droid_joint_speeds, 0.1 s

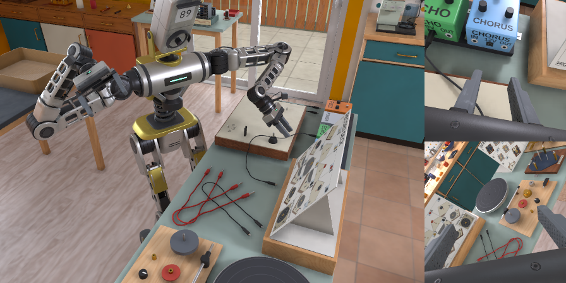R joints 18 75 57 144 -86 102 69, 299 -331 432, 90 5 -43, -15 -89 -43, 110. L joints 95 81 -116 142 -151 85 105, 382 356 124, 58 40 -71, 56 -83 0, 36. Torso joints 393. Base. Camera 1273 -551 948, -70 42 -58, 52 85 -1

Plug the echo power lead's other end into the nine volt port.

[0.00, 0.01, 0.00, 0.00, 0.01, -0.01, 0.01, 0.00, 0.02, -0.85, 0.18, 0.03, 0.40, 0.51, 0.58, 0.64, 0.000, 0.000, 0.000, 0.00]
